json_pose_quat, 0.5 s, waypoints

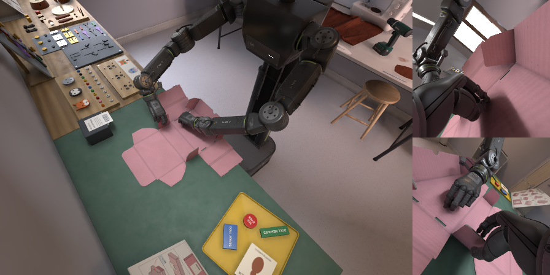R 593 -153 839, 5 0 -100, 0 100 0, 28, tips 13 20 104, 20 60 105, 5 59 105, -8 34 56, -18 33 50. L 495 -105 793, 17 -43 -88, -7 89 -45, 0, tips 12 -38 99, 21 -41 105, 3 -39 103, -8 -35 50, -18 -34 46. Base. Camera 846 465 1629, -38 -42 -83, -77 63 4
{"right": {"position": [0.593, -0.153, 0.839], "rotation": [0.024, 0.001, 1.000, 0.001], "gripper": 0.028, "thumb": [0.013, 0.020, 0.104], "index": [0.020, 0.060, 0.105], "middle": [0.005, 0.059, 0.105], "ring": [-0.008, 0.034, 0.056], "little": [-0.018, 0.033, 0.050]}, "left": {"position": [0.495, -0.105, 0.793], "rotation": [0.075, -0.053, 0.969, -0.228], "gripper": 0.000, "thumb": [0.012, -0.038, 0.099], "index": [0.021, -0.041, 0.105], "middle": [0.003, -0.039, 0.103], "ring": [-0.008, -0.035, 0.050], "little": [-0.018, -0.034, 0.046]}, "base": [0.000, 0.000, 0.000]}

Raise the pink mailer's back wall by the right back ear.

{"right": {"position": [0.594, -0.154, 0.839], "gripper": 0.012, "thumb": [0.013, 0.027, 0.105], "index": [0.020, 0.053, 0.105], "middle": [0.005, 0.050, 0.105], "ring": [-0.008, 0.034, 0.055]}, "left": {"position": [0.495, -0.104, 0.786], "rotation": [0.077, -0.053, 0.970, -0.223], "thumb": [0.007, -0.035, 0.099], "index": [0.020, -0.039, 0.104], "middle": [0.004, -0.039, 0.103], "little": [-0.018, -0.034, 0.045]}}
